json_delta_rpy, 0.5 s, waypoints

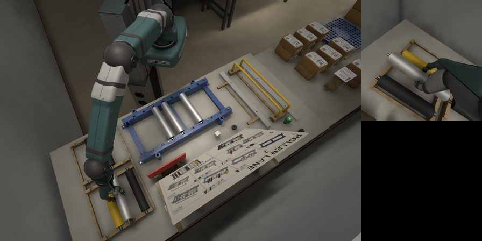R 16 -692 91, 47 12 -87, -68 -58 -45, 5, tips 23 47 123, 24 92 126, 5 40 64. Base. Camera 294 -705 902, -10 43 -90, 98 18 -3

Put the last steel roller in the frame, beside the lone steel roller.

{"arm": {"position": {"x": 5.4, "y": 9.9, "z": 125.4}, "rotation": {"roll": 0.5, "pitch": 0.5, "yaw": 3.1}, "grip": 0.00, "thumb": {"thumb_x": 3.9, "thumb_y": 21.8, "thumb_z": -11.3}, "index": {"index_x": -2.0, "index_y": -19.1, "index_z": -0.1}, "middle": {"middle_x": 1.0, "middle_y": -0.1, "middle_z": 0.7}}}
